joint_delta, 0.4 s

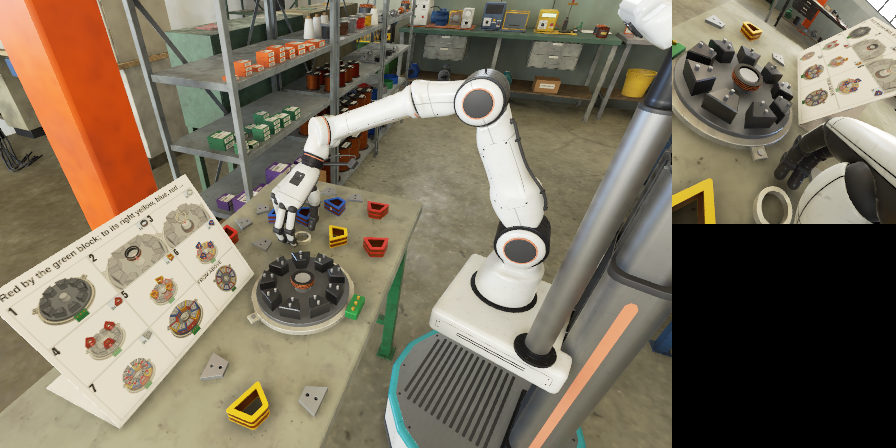R joints -11 22 95 21 73 -119, 586 235 28, 1 0 -100, 1 100 0, 65, tips 22 23 177, 34 109 178, 8 109 178, -14 57 94, -30 55 84. Torso joints 352. Base. Camera -13 841 660, 50 -64 -58, -79 -62 0

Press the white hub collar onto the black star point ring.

R500504507509487494487t499506500i500492500m501492500r500500499l500500500 B500500500
